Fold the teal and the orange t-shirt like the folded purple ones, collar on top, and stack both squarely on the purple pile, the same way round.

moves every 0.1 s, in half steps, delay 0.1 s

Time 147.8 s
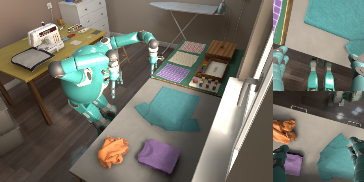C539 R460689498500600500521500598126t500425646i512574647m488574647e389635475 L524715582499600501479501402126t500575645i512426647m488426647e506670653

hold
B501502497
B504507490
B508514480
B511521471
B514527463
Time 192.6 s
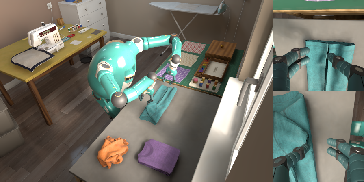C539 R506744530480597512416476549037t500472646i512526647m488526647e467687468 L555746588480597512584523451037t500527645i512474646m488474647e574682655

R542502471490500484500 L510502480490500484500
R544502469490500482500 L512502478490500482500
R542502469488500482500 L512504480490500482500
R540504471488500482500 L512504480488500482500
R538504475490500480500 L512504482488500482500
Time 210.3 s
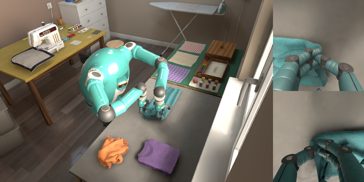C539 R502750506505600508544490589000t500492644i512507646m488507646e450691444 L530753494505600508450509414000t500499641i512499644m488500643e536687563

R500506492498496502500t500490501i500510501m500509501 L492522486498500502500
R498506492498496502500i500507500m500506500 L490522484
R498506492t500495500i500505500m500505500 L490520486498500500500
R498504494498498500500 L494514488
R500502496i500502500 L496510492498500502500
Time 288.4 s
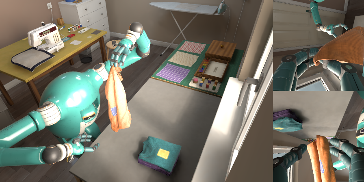C539 R435704408553553566422500562049t500466646i512533647m488533647e330671372 L470622456454543422522590537000t500505642i512492645m488492645e505652551

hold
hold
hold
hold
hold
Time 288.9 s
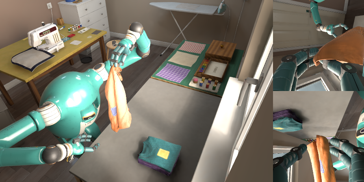C539 R435704408553553566422500562049t500466646i512533647m488533647e330671372 L470622456454543422522590537000t500505642i512492645m488492645e505652551

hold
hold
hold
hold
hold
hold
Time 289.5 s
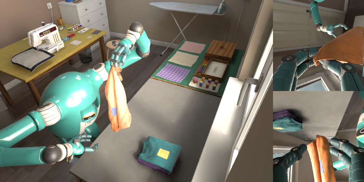C539 R435704408553553566422500562049t500466646i512533647m488533647e330671372 L470622456454543422522590537000t500505642i512492645m488492645e505652551

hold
R500498500
R500496500 L500500500500502494500
R498492498 L500502502498504488500
R498486498502500498500 L500504502496508480500
R498480498 L500504502496510474500
R500480498 L502504502496510470500
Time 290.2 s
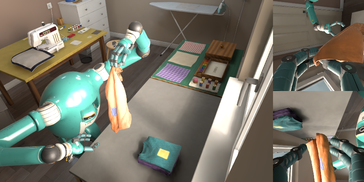C539 R435702408553552567422500562049t500466646i512533647m488533647e329671373 L470622456456547424534588534000t500505642i512492645m488492645e504651550

R500480498 L502504502496510470500
R500480498502498498500 L502504502494512472500
R498480498 L500506502496512472500
R498482498e498508500 L500506502496512470500
R498482498 L500504502496510470500
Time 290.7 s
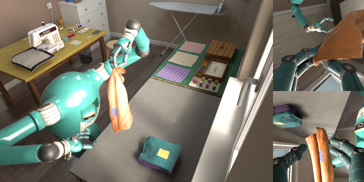C539 R434697408553551568421500562049t500466646i512533647m488533647e329671373 L470624457462555426559576526000t500505642i512492645m488492645e504649547

R500482498502502500500 L500504504496510472500
R500482500 L500502504494512472500m500513494
R500484500502500498500 L500504502494514472500
R500484500 L500504500496514472500
R500482500 L500506502496514474500
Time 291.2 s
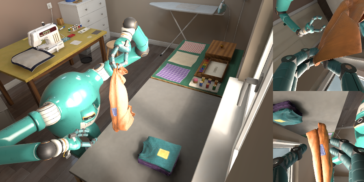C539 R434691407554550568422500562049t500466646i512533647m488533647e329672373 L471626457469562428582556514000t500505642i512493645m488492645e503647545

R500482500 L502504502496516474500
R502484500502500498500 L502504502496518474500
R502484500 L500504502496518474500
R500484502 L500504502496518474500
R500484502 L500502502494518476500
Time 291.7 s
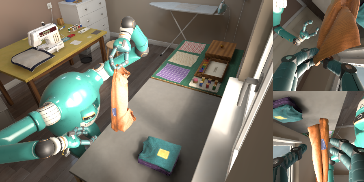C539 R434687407554549568422500562049t500466646i512533647m488533647e329671373 L471627458473566430594535497000t500505642i512493645m488493645e503646543

R502484502 L502504502496518476500m500513494
R502484502502500498500 L502504502496518474500
R502484502 L500502500496518474500
R500484502 L500504500496518476500
R500484502 L500504502496518476500
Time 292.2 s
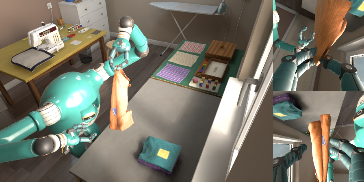C539 R435683408555548569422500562049t500466646i512533647m488533647e330671372 L471628458477569431597514482000t500505642i512493645m488493645e503646541

R502486502502500500500 L502504502496518474500
R502484502 L502504502494518474500
R502484502502500498500 L500504502494518476500
R502484502 L500504504496520476500
R502484502502500498500 L502502502496520478500
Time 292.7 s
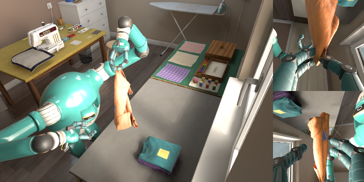C539 R435678409555546569422500562049t500466646i512533647m488533647e331670372 L472629459481571432592488463000t500505642i512493645m488493645e503646540

R502484502502500498500 L502502502496520478500
R502482504502500498500 L502504502496522478500
R502482504502500498500 L500504504498522478500
R502484504502500498500 L502504504498522478500
R502484504502500498500 L502502502496522478500
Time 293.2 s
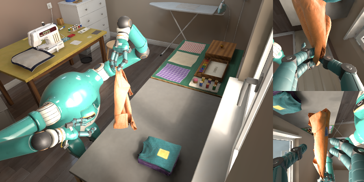C539 R435674409556544570422500562049t500466646i512533647m488533647e332669371 L472630460483573434578470446000t500505642i512493645m488493645e503647538

R502482504502500498500 L502502502496522478500
R504482506502500498500 L502502504496520478500
R504484506502500498500 L502502504496520478500
R504484506502500498500 L502504502496522478500
R502484504504500498500 L500504502496522476500
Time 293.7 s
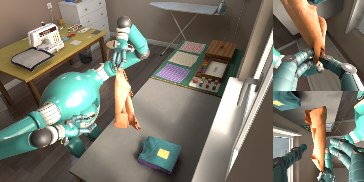C539 R436669411557542571422500562049t500466646i512533647m488533647e333669371 L473631461484574434558453433000t500505642i512493645m488493645e504648537

R504484504 L500504502496522476500
R504484506 L502502504496522478500
R504484506 L502502504496522480500e500498508
R504484506502500498500e508502494 L502502504496522478500e498494516
R504484508 L502502504496522478500
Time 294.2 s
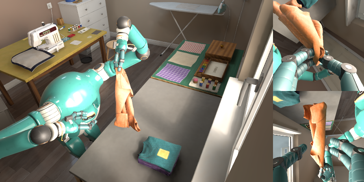C539 R437665412557541572422500562049t500466646i512533647m488533647e334668370 L473631461486574435535442426000t500505642i512493645m488493645e504648537

R504484508 L502502502496522480500
R506486508502500500500 L502504502496522480500
R506486508 L502502504494522478500
R504484508 L502502504494522478500
R504484510502500498500 L502502504496522478500
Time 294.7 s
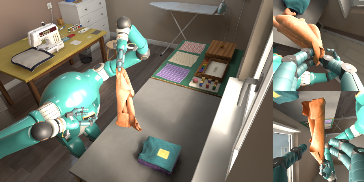C539 R439660415557539572422500562049t500466646i512533647m488533647e337666369 L474632462487574434504434425000t500505642i512493645m488493645e504649538

R506486510 L502502504496522478500e500500510
R506486508 L500502502496522480500e498496520
R504488508 L500502504496518484500
R502492506 L502502502498514488500
R502496502 L502500500
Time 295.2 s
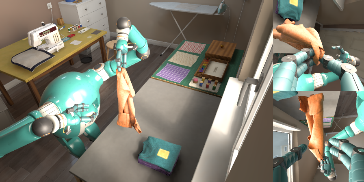C539 R440657417557538573422500562049t500466646i512533647m488533647e338665369 L474633463488574434479433429000t500505642i512493645m488493645e504649540

L500500500500502498500
R500500500
hold
hold
hold
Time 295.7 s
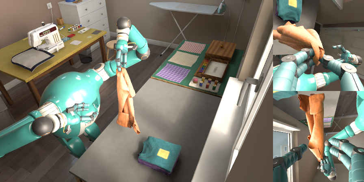C539 R440657417557538573422500562049t500466646i512533647m488533647e339665369 L474633463488574434478433429000t500505642i512493645m488493645e504649540

hold
hold
hold
hold
hold
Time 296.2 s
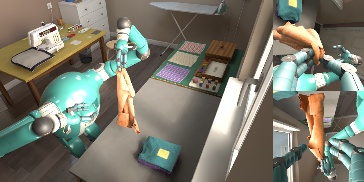C539 R440657417557538573422500562049t500466646i512533647m488533647e339665369 L474633463488574434478433429000t500505642i512493645m488493645e504649540

hold
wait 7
R512502500502496498500
R528506500502492498500t500501500i500499500m500499500
R544510501500488500500t500504499i500496499m500497499
R556512501500484500500t500502500i500498500m500498500 L502500500
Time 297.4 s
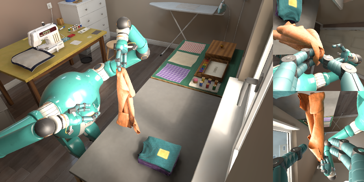C539 R442657417556537575420500560049t500466646i512533647m488532647e341664368 L474633463488574434478433429000t500505642i512493645m488493645e504649540

R560512501502482500500t500504499i500497499m500497499
R560512501502482500500t500501500i500499500m500499500
R560512501502484498500t500503500i500497500m500498500
R560514501502484498500t500501501i500498501
R560512501502482500500t500504500i500497500m500497500
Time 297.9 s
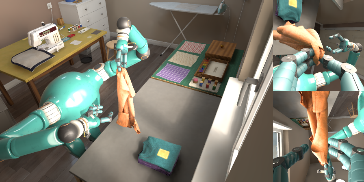C539 R459661417542536584411500545041t500471645i512529646m488529646e364655365 L474633463488574434478433429000t500505642i512493645m488493645e504649540

R560512501502482500500t500501500i500499500
R560512501500484498500t500503499i500497499
R558512501500484498500t500499500i500499500m500501500
R548510503502486500500t500499500m500499500
R534506502502490500500
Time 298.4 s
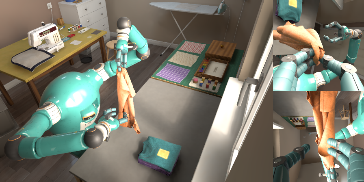C539 R475664418527535590404500529037t500473645i512526646m488527646e387653366 L474633463488574434478433429000t500505642i512493645m488493645e504649540

R516502500
hold
hold
R500500500
hold
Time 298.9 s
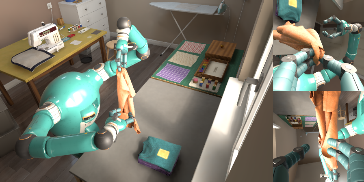C539 R478664418525534591404500526037t500472645i512526646m488526646e390654366 L474633463488574434478433429000t500505642i512493645m488493645e504649540

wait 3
R500504506502496500500
R500506516506490500500
R502510526512484498500
R504510532514480498500
R506512536514478498500
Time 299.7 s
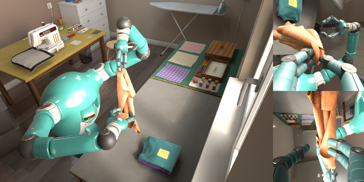C539 R478665421519530594402499520037t500472645i512526646m488526646e393655366 L474633463488574434478433429000t500505642i512493645m488493645e504649540

R507510538514478498500
R508510536516478498500
R508508536514480498500
R510506536510484498500
R510504536506490500500
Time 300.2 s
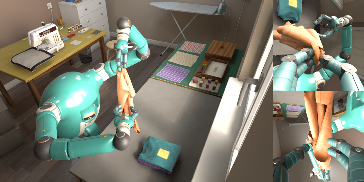C539 R480668431500517599400500500037t500472645i512526646m488526646e405661369 L474633463488574434478433429000t500505642i512493645m488493645e504649540

R510504536
R510502536
R508502528
R508500520e508490508
R504500510e506496504
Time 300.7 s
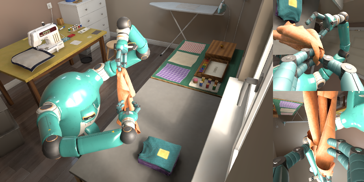C539 R482669440495514599400500495037t500472645i512526646m488526646e411662372 L474633463488574434478433429000t500505642i512493645m488493645e504649540

Re502496502
hold
hold
hold
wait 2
R502506502
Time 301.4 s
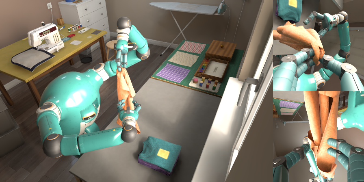C539 R483668441496514599400500495037t500472645i512526646m488526646e412661372 L474633463488574434478433429000t500505642i512493645m488493645e504649540

R506512504
R508516506
R510518506
R510518510
R510514512
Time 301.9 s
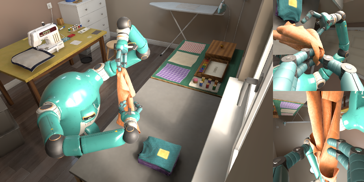C539 R485673443496514599400500496037t500472645i512526646m488526646e414663373 L474633463488574434478433429000t500505642i512493645m488493645e504649540

R510508512
R512504512
R512502516
R512502518
R510500520
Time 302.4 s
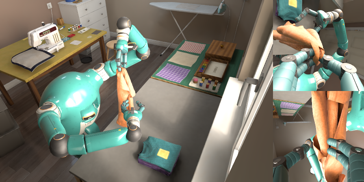C539 R488674447496514599400500496037t500472645i512526646m488526646e417664374 L474633463488574434478433429000t500505642i512493645m488493645e504649540

R510500522
R510500520
R508500512
R504500506
R500500502
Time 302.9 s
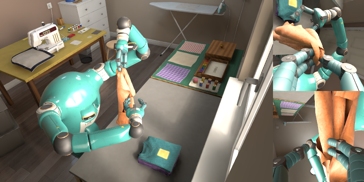C539 R490674451496514599400500496037t500472645i512526646m488526646e420664376 L474633463488574434478433429000t500505642i512493645m488493645e504649540

hold
hold
hold
hold
hold
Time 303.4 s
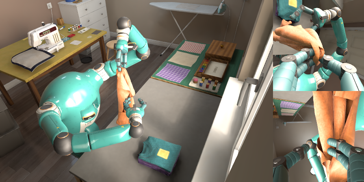C539 R490674451496514599400500496037t500472645i512526646m488526646e420664376 L474633463488574434478433429000t500505642i512493645m488493645e504649540

hold
hold
hold
hold
hold
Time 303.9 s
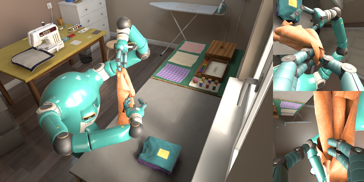C539 R490674451496514599400500496037t500472645i512526646m488526646e420664376 L474633463488574434478433429000t500505642i512493645m488493645e504649540

hold
hold
hold
hold
hold
hold
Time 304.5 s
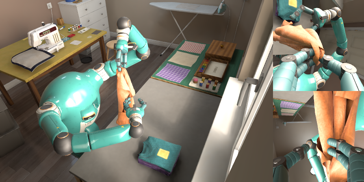C539 R490674451496514599400500496037t500472645i512526646m488526646e420664376 L474633463488574434478433429000t500505642i512493645m488493645e504649540

hold
R500496504
R500494506
R498490508
R498486510
R500482510
R500484508
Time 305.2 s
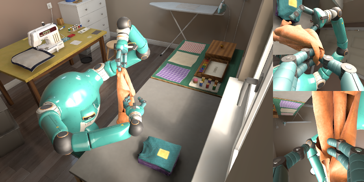C539 R489672453496514599400500496037t500472645i512526646m488526646e420663377 L474633463488574434478433429000t500505642i512493645m488493645e504649540

R502484506
R502482504
R502482502
R502482502
R502484502
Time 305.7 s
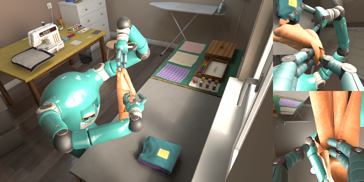C539 R490667454496514599400500495037t500472645i512526646m488526646e420661378 L474633463488574434478433429000t500505642i512493645m488493645e504649540

R500488502
R500494500e500494502
Re500494502
hold
hold
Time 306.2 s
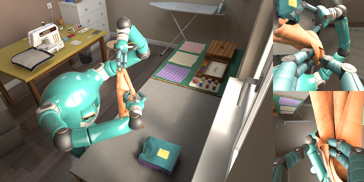C539 R490665454496514599400500496037t500472645i512526646m488526646e420660378 L474633463488574434478433429000t500505642i512493645m488493645e504649540

hold
hold
hold
hold
hold
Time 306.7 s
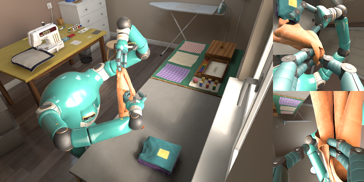C539 R490665454496514599400500495037t500472645i512526646m488526646e420660378 L474633463488574434478433429000t500505642i512493645m488493645e504649540

hold
hold
hold
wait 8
R500498500
R502494502
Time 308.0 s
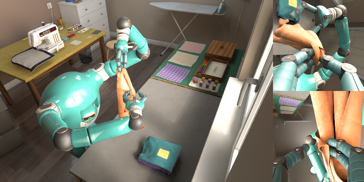C539 R490665454496514599400500496037t500472645i512526646m488526646e420660378 L474633463488574434478433429000t500505642i512493645m488493645e504649540

R502492504
R502490504
R502490504
R502490504
R502492504
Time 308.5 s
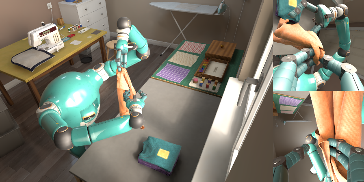C539 R490663455496514599400500496037t500472645i512526646m488526646e421659379 L474633463488574434478433429000t500505642i512493645m488493645e504649540

R502494502
hold
hold
hold
hold
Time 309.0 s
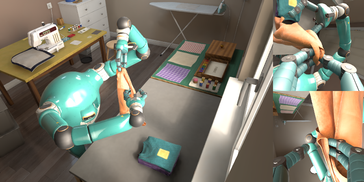C539 R491662456496514599400500496037t500472645i512526646m488526646e421658380 L474633463488574434478433429000t500505642i512493645m488493645e504649540

hold
hold
hold
hold
R498500502
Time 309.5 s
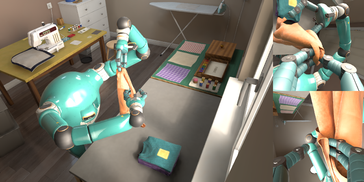C539 R491662456496514599400500496037t500472645i512526646m488526646e421658380 L474633463488574434478433429000t500505642i512493645m488493645e504649540

R496500502t500505499i500496499m500497499
R494498500t500502500i500497500m500498500
R494498500t500507500i500496500m500496500
R494500502t500503501i500496501m500497501
Rt500507501i500496501m500493501
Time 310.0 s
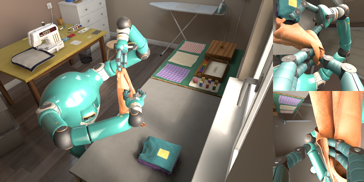C539 R490661456496514599400500496031t500476645i512523646m488524646e420658379 L474633463488574434478433429000t500505642i512493645m488493645e504649540

R496500500t500504500i500495500m500496500
R496500500t500505500i500494500m500492500
R494500500t500505500i500494500
R494500500t500505500i500494500m500495500
R494500500t500505500i500494500m500495500
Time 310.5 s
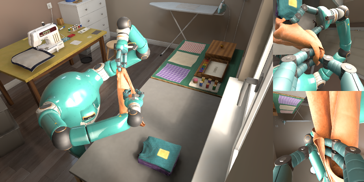C539 R488662456496514599400500496016t500483645i512516647m488516647e419658378 L474633463488574434478433429000t500505642i512493645m488493645e504649540

R496500502t500505500i500494500m500495500
Rt500505500i500494500m500495500
Rt500505500i500494500m500495500
Rt500505500i500494500m500495500
Rt500505500i500494500m500494500
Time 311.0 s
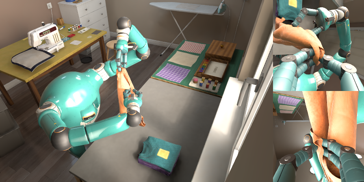C539 R488662456496514599400500496000t500491646i512507647m488509647e419658378 L474633463488574434478433429000t500505642i512493645m488493645e504649540

Rt500505500i500493499m500494500
Rt500506499m500493499
Rt500509496i500491496m500492497
Rt500518491i500484493m500486493
Rt500526485i500478488m500480489
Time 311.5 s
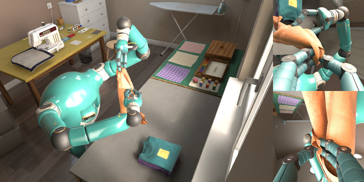C539 R488662456496514599400500496000t500493647i512505648m488505648e419658378 L474633463488574434478433429000t500505642i512493645m488493645e504649540

hold
hold
hold
hold
hold
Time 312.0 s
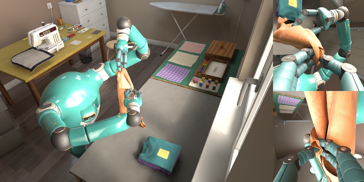C539 R488662456496514599400500496000t500494646i512504648m488505647e419658378 L474633463488574434478433429000t500505642i512493645m488493645e504649540

hold
hold
hold
hold
hold
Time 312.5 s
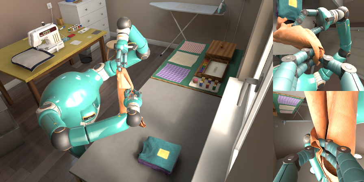C539 R488662456496514599400500496000t500494646i512504648m488505647e419658378 L474633463488574434478433429000t500505642i512493645m488493645e504649540

hold
hold
hold
hold
hold
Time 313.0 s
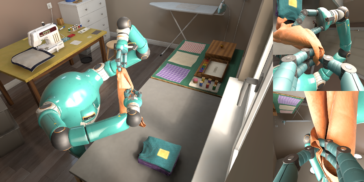C539 R488662456496514599400500496000t500494646i512504648m488505647e419658378 L474633463488574434478433429000t500505642i512493645m488493645e504649540

hold
R500490494500502500500 L498500502
R502478486498504500500 L496500506
R504466478494506500500 L492500510
R504458476492508500500 L492502514
